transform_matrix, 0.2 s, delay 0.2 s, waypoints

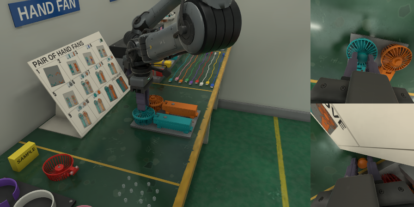R 417 -279 18, 9 -4 -99, 93 -36 10, 25. L 231 37 81, 0 0 -100, -1 -100 0, 25. Base. Camera -68 736 524, 29 -81 -50, -94 -33 -2
right matrix: 0.358 0.929 0.092 0.417 0.934 -0.356 -0.040 -0.279 -0.005 0.100 -0.995 0.018; gripper: 0.025
left matrix: 1.000 -0.006 -0.004 0.231 -0.006 -1.000 0.002 0.037 -0.004 -0.002 -1.000 0.081; gripper: 0.025
base: 0.000 0.000 0.000

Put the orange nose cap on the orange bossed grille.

right matrix: 0.358 0.929 0.092 0.403 0.934 -0.356 -0.039 -0.278 -0.004 0.100 -0.995 0.017; gripper: 0.035
left matrix: 1.000 -0.007 -0.004 0.231 -0.007 -1.000 0.002 0.038 -0.004 -0.002 -1.000 0.077; gripper: 0.015
